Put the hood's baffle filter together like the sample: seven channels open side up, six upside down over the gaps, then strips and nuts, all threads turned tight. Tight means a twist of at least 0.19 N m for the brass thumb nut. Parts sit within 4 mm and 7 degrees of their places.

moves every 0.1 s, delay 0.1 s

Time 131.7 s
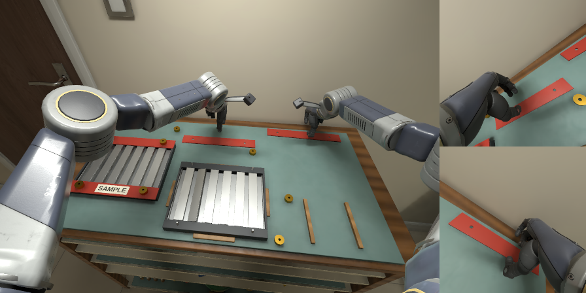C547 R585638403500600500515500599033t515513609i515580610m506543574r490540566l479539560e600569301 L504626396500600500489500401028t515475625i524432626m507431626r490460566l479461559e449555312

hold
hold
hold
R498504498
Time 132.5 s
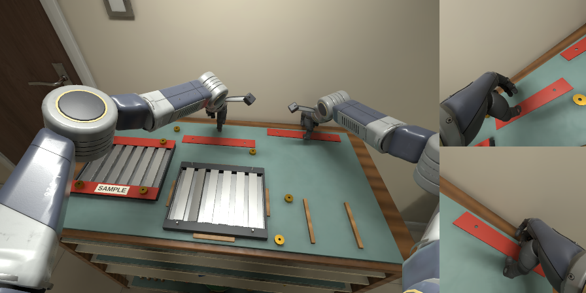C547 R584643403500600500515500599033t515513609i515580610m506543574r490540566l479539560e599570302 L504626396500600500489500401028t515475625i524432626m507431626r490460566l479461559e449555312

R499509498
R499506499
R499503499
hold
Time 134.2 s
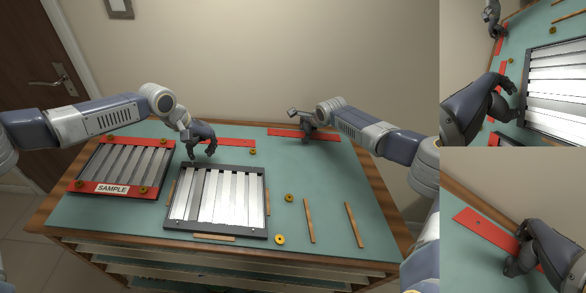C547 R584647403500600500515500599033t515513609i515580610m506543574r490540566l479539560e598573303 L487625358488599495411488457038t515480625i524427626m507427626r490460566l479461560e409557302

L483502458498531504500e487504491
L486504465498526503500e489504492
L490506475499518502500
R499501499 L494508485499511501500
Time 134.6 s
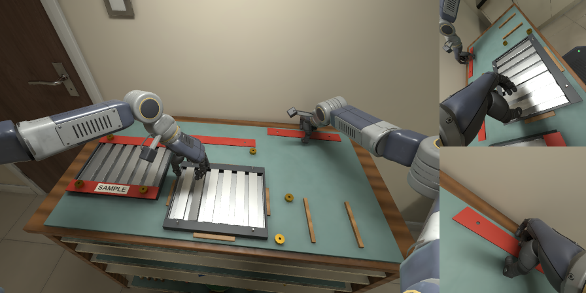C547 R584647403500600500515500599033t516514609i515580610m506543574r490540566l479539560e598573303 L479626341482598501402481501038t515480625i524427626m507427626r490460566l479461560e402560297

Rt499500500 L496507493499505501500
hold
L500500499
hold
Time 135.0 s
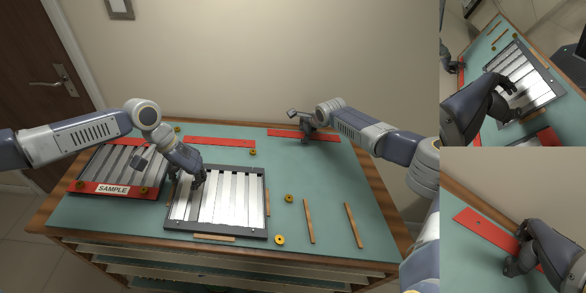C547 R584648403500600500515500599033t516513609i515580610m506543574r490540566l479539560e598574303 L477629337480598502403480511038t515480625i524427626m507427626r490460566l479461560e401562296

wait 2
L500504500
L500510501
L500514501500499500500
L499515500
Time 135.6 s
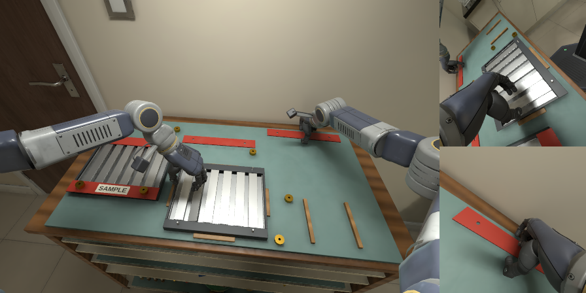C547 R584648403500600500515500599033t515514609i515580610m506543574r490540566l479539560e598574303 L477631337480598502403480511038t515480625i524427626m507427626r490460566l479461560e401563297

L499513499
Rt499500500 L500509499
L500506499e501501501
L500504499
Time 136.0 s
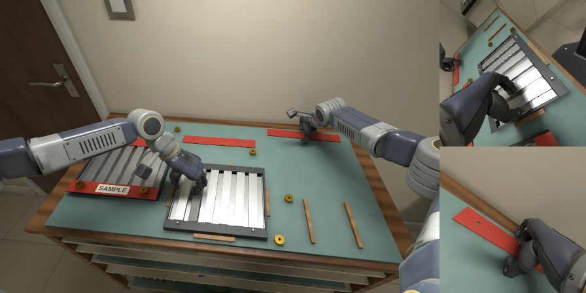C547 R584648403500600500515500599033t515514609i515580610m506543574r490540566l479539560e598574303 L477637337480598502403480510038t515480625i524427626m507427626r490460566l479461560e402567297

Ri500501501
L502500499
L503500499
Rt501500500 L505500499
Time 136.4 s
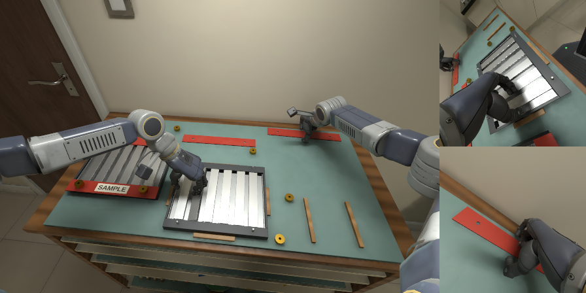C547 R584647403500600500515500599033t515514609i515580610m506543574r490540566l479539560e598573303 L478637337480598502403480510037t515480625i524428625m507427626r490460566l479461560e402565297

L506499499m500499500
Ri500501500 L506499498i500497500
L506500498
L505500499m499498500
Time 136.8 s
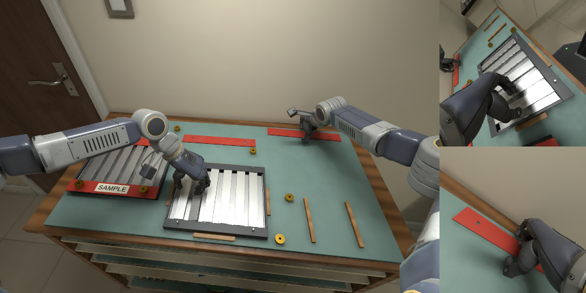C547 R584647403500600500515500599033t515513609i515580610m506543574r490540566l479539560e598573303 L480637337480598502402480510036t515480625i524430625m507428625r490460566l479461560e403565298

L503501499i500496501
L502501499
L501499499m500498500
L500496499m501499500
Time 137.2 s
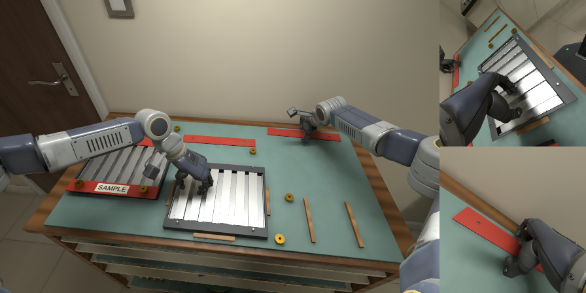C547 R584647403500600500515500599033t515514609i515580610m506543574r490540566l479539560e598573303 L482636337481598502402480510037t515480625i523428625m506427625r490460566l479461560e404565299

Ri500501501 L499489499i501497500m501501500
L499482499i500501500e501489501
Rt499500500 L500479499e499487500
L500480499i500502500e499489499
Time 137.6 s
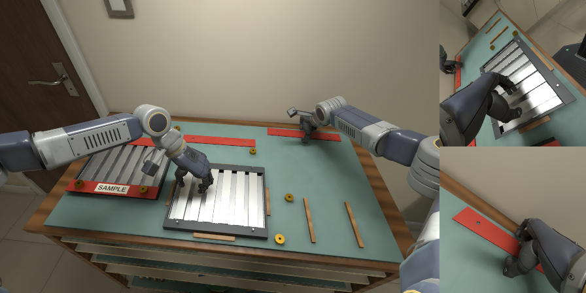C547 R584647403500600500515500599033t516514609i515580610m506543574r490540566l479539560e598573303 L482633337480598502403480510039t515480625i524425626m507427625r490460566l479461560e404563298

L499488499
hold
hold
Rt501500500
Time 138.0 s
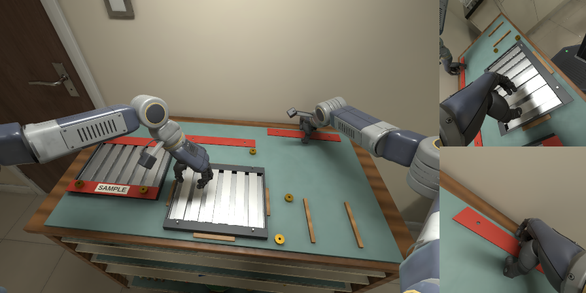C547 R584647403500600500515500599033t515514609i515580610m506543574r490540566l479539560e598573303 L482627337480598502403480510038t515480625i524427626m507427625r490460566l479461560e404560298

hold
hold
L500500500
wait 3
Lt500501500i500499500m500501500
Lt500508501i498491501m499508496
Lt500519501i496479501m498521480
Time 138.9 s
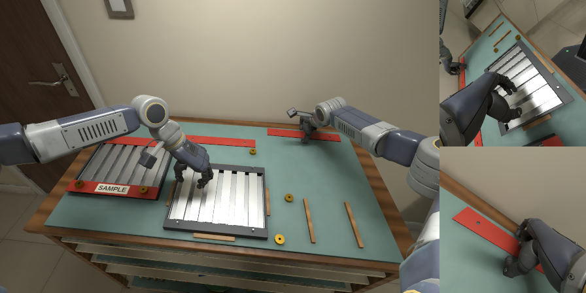C547 R584647403500600500515500599033t515514609i515580610m506543574r490540566l479539560e598573303 L482627337480598502403480510038t515480625i524427626m507427625r490460566l479461560e404560298

Lt500526499i494476499m499527461
Lt500524497i494479496m501518458
Li495488497m501506474
Lm501501490
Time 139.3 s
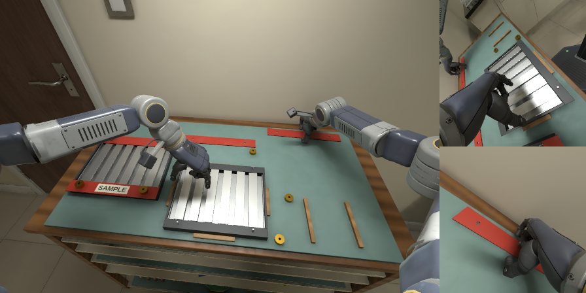C547 R584647403500600500515500599033t515514609i515580610m506543574r490540566l479539560e598573303 L482627337480598502403480510063t515506624i518400625m505456586r490460566l479461560e404560298

Lm500500496
Lm500500498
Rt501505498i501495498 L501500502500499500500t500486502i500508502
L502500506500495499500t500483500i500511502
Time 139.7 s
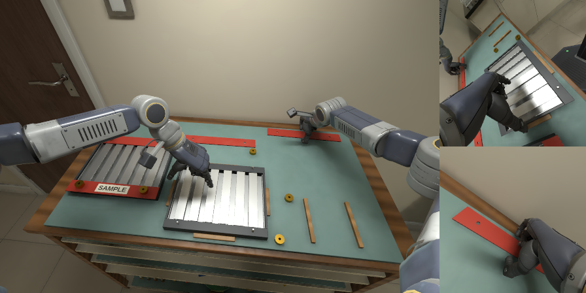C547 R584647403500600500515500599033t515514609i515580610m506543574r490540566l479539560e598573303 L482627337480598502403480510072t515512623i515394624m506456574r490460566l479461560e404560298

Rt501504498 L505499514500489499500t500485497i500512501
Rt500502499i500497499 L508499523500482498500t500490491i500511494
Rt501504499i501495499 L511499532501475497500t501491486i500511489e512497508
Ri501495500 L513500539502469496500t500498495e517495511
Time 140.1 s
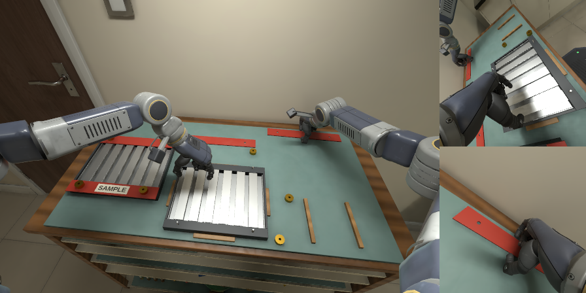C547 R584648403500600500515500599025t516519607i516575608m506543574r490540566l479539560e598573303 L484627343482598499402482494044t515493620i515410624m506456574r490460566l479461560e406561300

Rt500503500i500495500 L515500544502466496500t500497494i500504492e521493512
Rt500501500i500501500 L515500546502464496500t500497497i500500501
R500498498t499500500i500498499r500500499l500500499 L515499546503464497500t500494496i500503502m500500498r500500499l500500499
R499495498t500503499i501495498m500500497r500500497l500500497 L515499546504464497500t500499500i500501499m500500499r500500501l501500500
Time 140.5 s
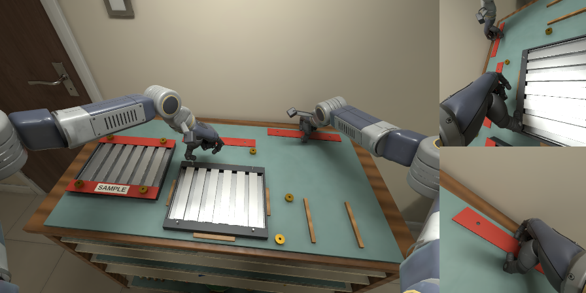C547 R584647403500600500515500599021t517521607i517571608m506543574r490540566l479539560e598573303 L491627362490599493416488447034t515487611i515418614m506456574r490460566l479461560e415557304

R499492499t500505498i501493497 L516502545505464497500t500498501i501505497m500500499r500500499l500500499e541492515
R499490499t500507498i501492498m500500497r500500497l501500497 L516506544505464498500t500496500i501507497m500500497r500500497l500500497e549494514
R500490498t501506499m500500497r500500497l501501498 L514512541505467499500t500494499i501507498l500500497
R500490498t500500502i499500503m500500503r500500503l500500503 L512520535505471499500m500500497r500500497l501499497
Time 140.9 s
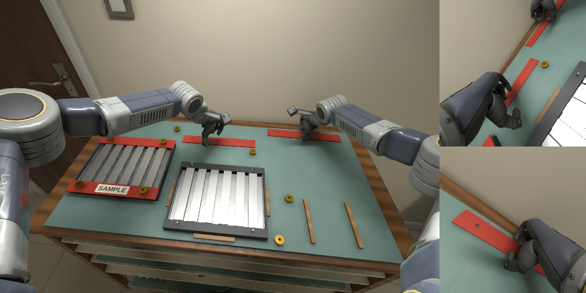C547 R584645403500600500515500599013t517526605i518565605m506543571r490540563l479539557e598572303 L499629382498600495455494411028t515483610i516423613m506456572r490460564l479461558e431554310

R499490499t501501502i500498503 L509522526504478500500m500500497r500500497l501499498
R498493499t500502501i500497502l500499503 L504514513502489500500t500507500i499493499m500500504r500499503l500500503
Rt500504500i500495500 Ll500500503
Rt500505500i501495500 L498499498501499500500i499494499
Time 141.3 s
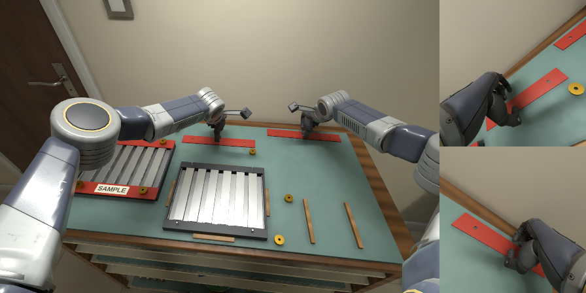C547 R583642403500600500515500599009t517529607i518562608m506543574r490540566l479539560e599570302 L503637394500600499484499401024t515480609i516426611m506456570r490460562l479460556e448561312

R499498498t500504500i501495500 L498499498r500500502l500500502
Rt500503500i501495500
Rt500503500i500495500 Ll500501501
Rt500503500i500495500
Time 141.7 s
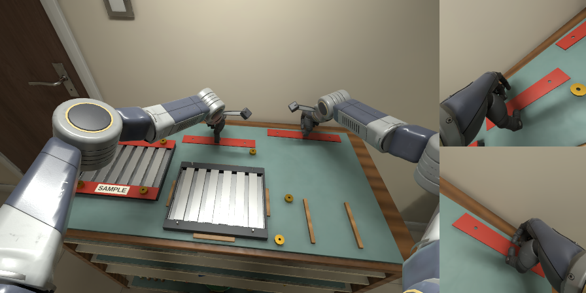C547 R584642403500600500515500599001t517534607i519556608m506543574r490540566l479539560e599570302 L503637394500600499485499401033t515486609i515420610m506456574r490459566l479460559e448561312

Rt500503500
Rt500492501i498513499
R499499498t499484500i497522500
R499500498t498479502i497521502
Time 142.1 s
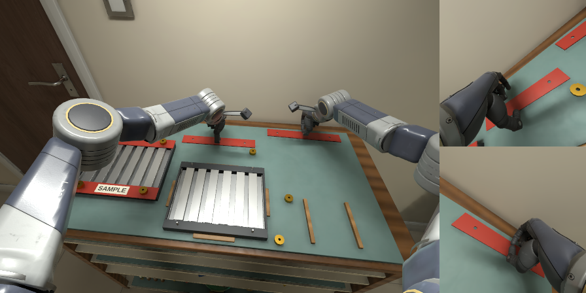C547 R584642403500600500515500599000t517535607i519555608m506543574r490540566l479539560e599570302 L503637394500600499485499401033t515486609i515420610m506456574r490459566l479461560e448561312

R499501498i498515502
R499501498i499508501
hold
R499500498t500499500
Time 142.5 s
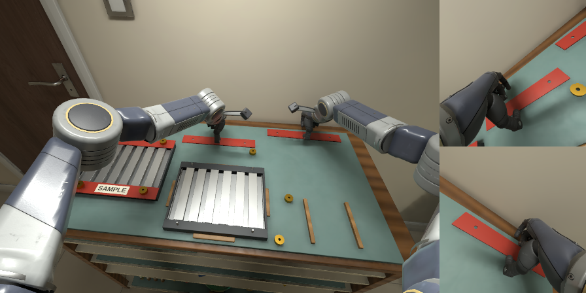C547 R584643403500600500515500599031t516515609i515579610m506543574r490540566l479539560e599571302 L503637394500600499485499401033t515486609i515420610m506456574r490459566l479461560e448561312

R499500498
R499500498
R499500498
R499501498
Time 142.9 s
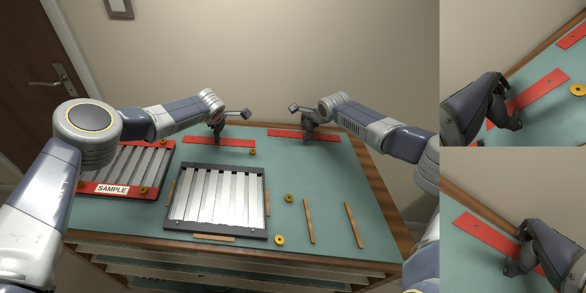C547 R584643402500600500515500599033t516514609i515580610m506543574r490540566l479539560e599571302 L503637394500600499485499401033t515486609i515420610m506456574r490459566l479461560e448561312

hold
R499500499
R499500499500499500500
R499503498
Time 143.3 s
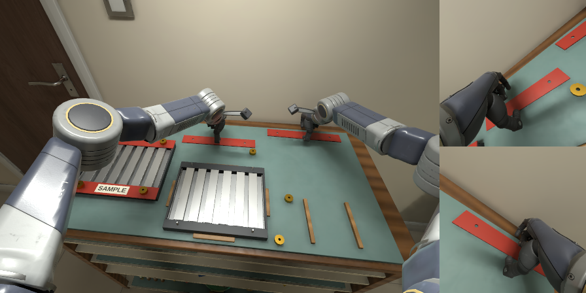C547 R584644402500600500515500599033t516514609i515580610m506543574r490540566l479539560e599571302 L503637394500600499485499401033t515486609i515420610m506456574r490459566l479461560e448561312

R499507498
R499509498
R499507498
hold
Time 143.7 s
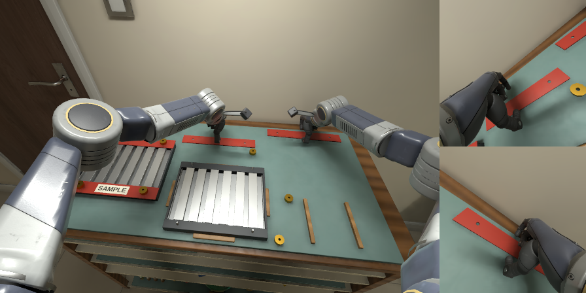C547 R584647402500600500514500599033t516514609i515580610m506543574r490540566l479539560e598573302 L503637394500600499485499401033t515486609i515420610m506456574r490459566l479461560e448561312

R499500498
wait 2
Rt501505498i501495498
hold
R499500499
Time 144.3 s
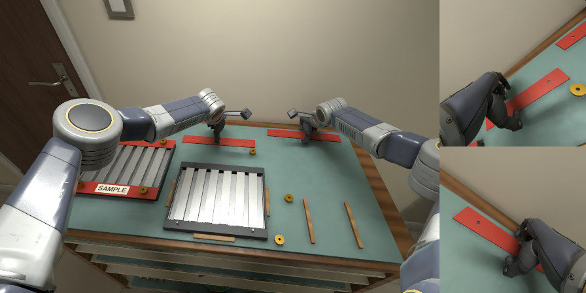C547 R584648402500600500514500599031t516515609i516579609m506543574r490540566l479539560e598574302 L503637394500600499485499401033t515486609i515420610m506456574r490459566l479461560e448561312

Rt500502499i501495500
Rt500504499i500495500
Ri500495500
Ri500501500
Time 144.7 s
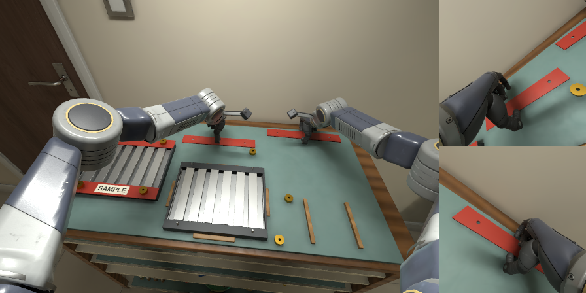C547 R584648402500600500514500599023t516520607i517572608m506543574r490540566l479539560e598574302 L503637394500600499485499401033t515486609i515420610m506456574r490459566l479461560e448561312

Rt500499500i500498499
Rt500502499i501495498m500500498r500500498l500500498
Rt500505499i501492498m500500497r500500497
Ri501493498m500500497l501500497
Rt500507498i501492497m500500497r500500497
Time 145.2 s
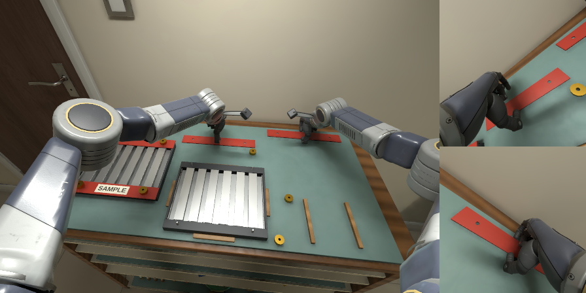C547 R584648402500600500514500599021t516521607i517571608m506544572r490540564l479539558e598574302 L503637394500600499485499401033t515486609i515420610m506456574r490459566l479461560e448561312

Ri501491497m500500497r500500497l501501497
Rm500500497
Rm500500497r500500497l500500498
Rm500500497l500500498
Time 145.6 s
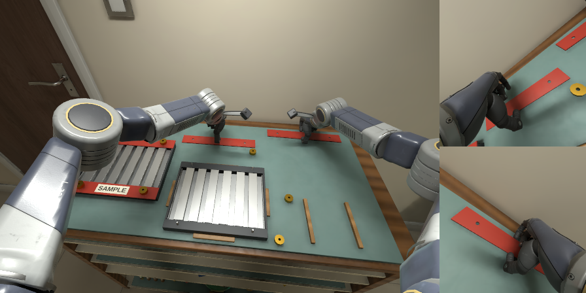C547 R584648402500600500514500599021t516521607i517571608m506544568r491540561l479540555e598574302 L503637394500600499485499401033t515486609i515420610m506456574r490459566l479461560e448561312

R499498498m500500497r499500497l500500498
R499495498
R499492499m500501498r500501498l500501499
R499489499
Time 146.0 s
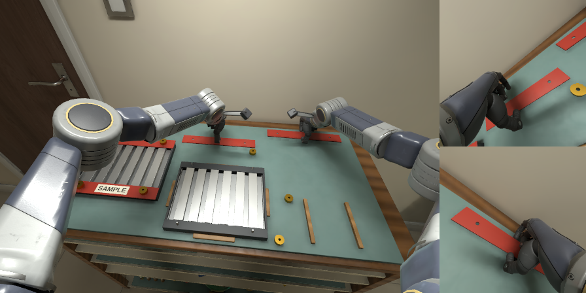C547 R583647402500600500514500599021t516521607i517571608m506544565r490540558l479540552e598574302 L503637394500600499485499401033t515486609i515420610m506456574r490459566l479461560e448561312

R499488498
R499488498t500508497m500501499r499501499l500501499
R499489499
R499490499
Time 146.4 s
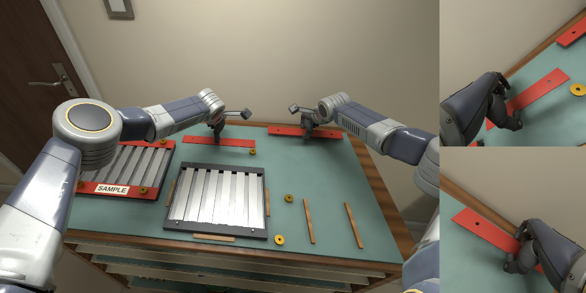C547 R584643402500600500514500599022t516521607i517571608m506545563r490541556l478541551e599572302 L503637394500600499485499401033t515486609i515420610m506456574r490459566l479461560e448561312

R498488497r500502499
R495482494e503487499
R488476487
R481471478
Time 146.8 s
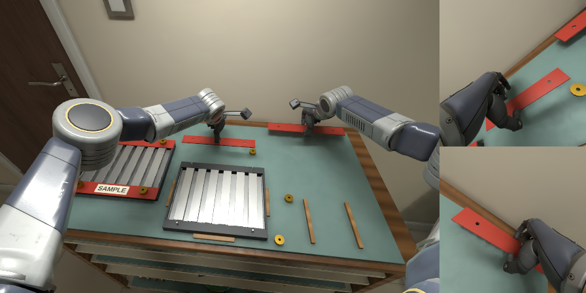C547 R582637401500600500514500599022t516521607i517571608m506545563r490543556l478542551e601568301 L503637394500600499485499401033t515486609i515420610m506456574r490459566l479461560e448561312

R472472469
R464476462e510475489
R459483457e506477492
R458490455e504482493
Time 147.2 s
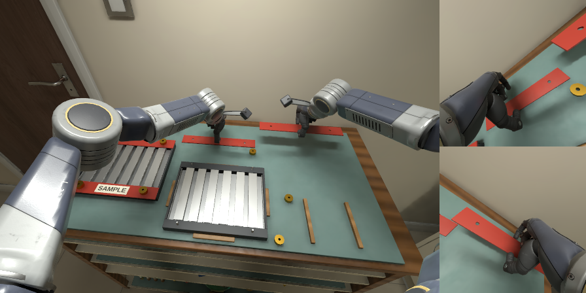C547 R569626387500600500514499599022t516521607i517571608m506545563r490543556l478542551e606557296 L503637394500600499485499401033t515486609i515420610m506456574r490459566l479461560e448561312

R457495454500499500500e501489497
R457498454e498494501
R457498454e495496505
R457499454e491498509
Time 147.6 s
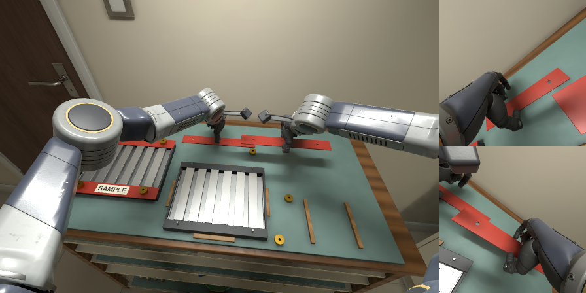C547 R551624368500600501513499599022t516521607i517571608m506545563r490543556l478542551e608551293 L503637394500600499485499401033t515486609i515420610m506456574r490459566l479461560e448561312

R457499455499499500500e487498513
R457500455e483501517
R457499455e479501520
R458499455e472503523
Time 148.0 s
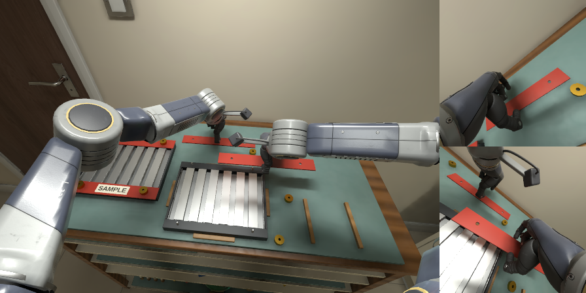C547 R532625348500600500512500599022t516521607i517571608m506545563r490543556l478542551e603550299 L503637394500600499485499401033t515486609i515420610m506456574r490459566l479461560e448561312

R458499455500499500500e466505525
R457500454e459507527
R458500455e454509526
R460500456e448510523
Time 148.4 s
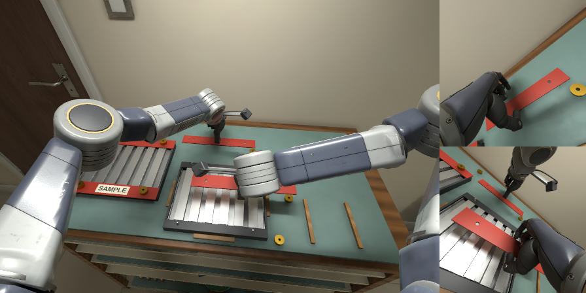C547 R514625329500600501511499599022t516521607i517571608m506545563r490543556l478542551e588552310 L503637394500600499485499401033t515486609i515420610m506456574r490460566l479461560e448561312

R464499461e450509518
R471499468e457508512
R480500478499499500500e471507506
R489500487e483503502
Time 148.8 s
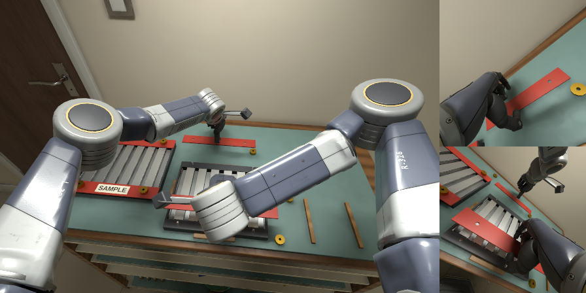C547 R500624314500600501511499599022t516521607i517571608m506545563r490543556l478542551e567556318 L503637394500600499485499401033t515486609i515420610m506456574r490459566l479461560e449561312

R495502494
R498505498
R500505499
R500502499
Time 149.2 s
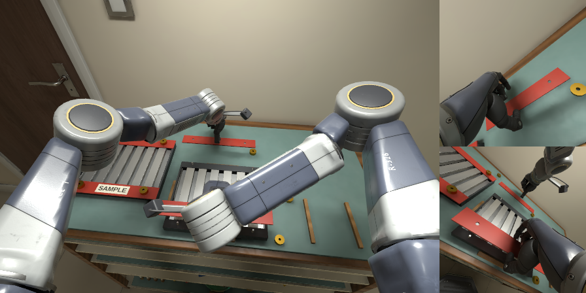C547 R498626312500600500511500599022t516521607i517571608m506545563r490543556l478542551e562558319 L503637394500600499485499401033t515486609i515420610m506456574r490459566l479461560e449561312

hold
hold
R499509495500500501500 L499505500501498500500
R499518492 L499512501501496500500
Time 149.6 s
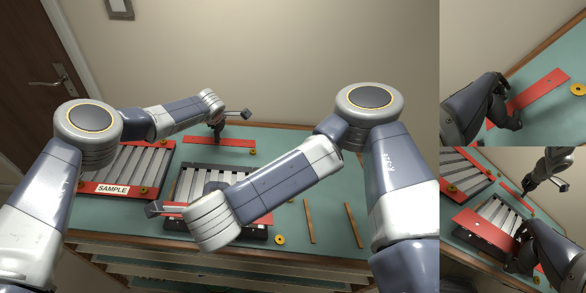C547 R498627312500600500511500599022t516521607i517571608m506545563r490543556l478542551e562558319 L503637394500600500486500401033t515486609i515420610m506456574r490459566l479461560e449561312

R499519492501500501500 L500517500
R499515494501501501500 L500518499
R500512496e496505500 L499515498
R500510498 L500510498
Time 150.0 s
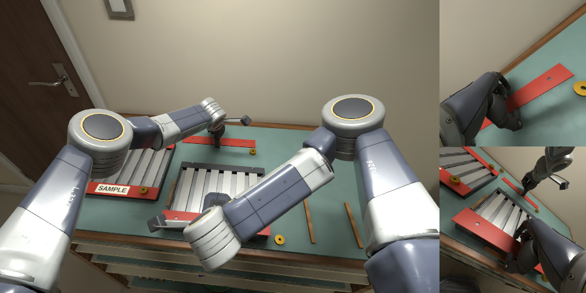C547 R497635309498600500511500599022t516521607i517571608m506545563r490543556l478542551e559564319 L503645395500600500489500401033t515486609i515420610m506456574r490459566l479461560e451566312

R500507499 L500507498
R500505499 L500505498
R500504499
R500504499
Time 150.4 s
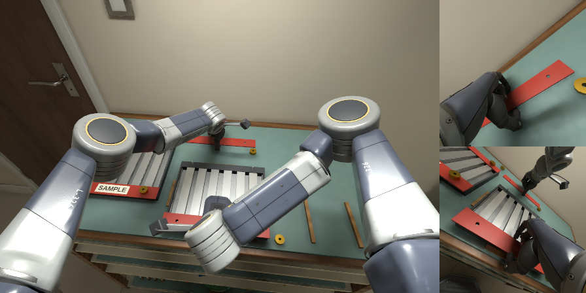C547 R497638309498600501511500599022t516521607i517571608m506545563r490543556l478542551e559565319 L503647395500600500489500401033t515486609i515420610m506456574r490459566l479461560e452568312

R500503500
R500502500 Lt500501500
R500501499
hold
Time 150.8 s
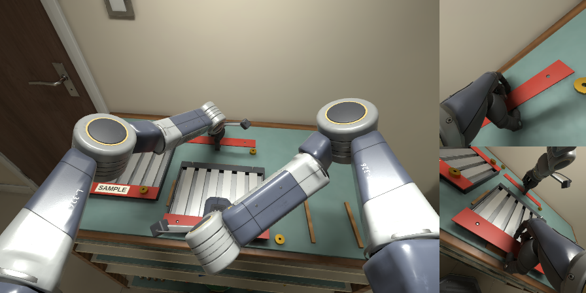C547 R497639309498600500511500599022t516521607i517571608m506545563r490543556l478542551e559566319 L503647395500600500489500401033t515486609i515420610m506456574r490460566l479461560e452568312

hold
R500502499
R500504499 Li500499501
R500504499
R500503499
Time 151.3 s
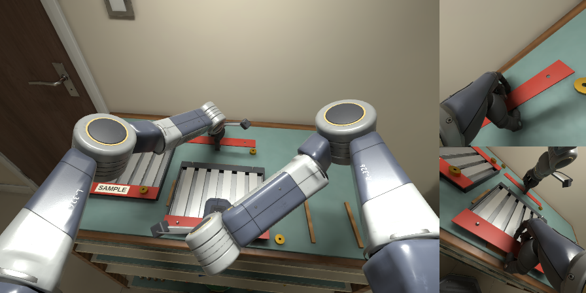C547 R497641309498600500511500599022t516521607i517571608m506545563r490543556l478542551e558567319 L503647395500600501489501401033t515487609i515420610m506456574r490459566l479461560e452568312

hold
hold
hold
Re503505499
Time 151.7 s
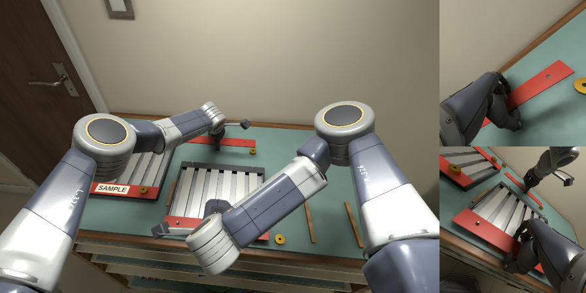C547 R497642309498600501511500599022t516521607i517571608m506545563r490543556l478542551e558567319 L503647395500600501489501401033t515487609i515420610m506456574r490460566l479461560e452568312

Re510520497
Re515530495
Re514532493
Re512532491 Li500498501
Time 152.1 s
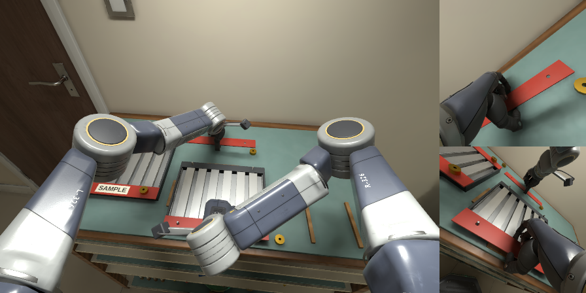C547 R497642309498600500511500599022t516521607i517571608m506545563r490543556l478542551e561575318 L503647395500600501489501401034t515487609i515420610m506456574r490460566l479461560e452568312

Re511533489
R499500500t500504499i501494498e508526490 Lt501495497i501504498
Rt500501500i500499500e504510496 Li501505498
Rt500499500i500501500 Lt501495498
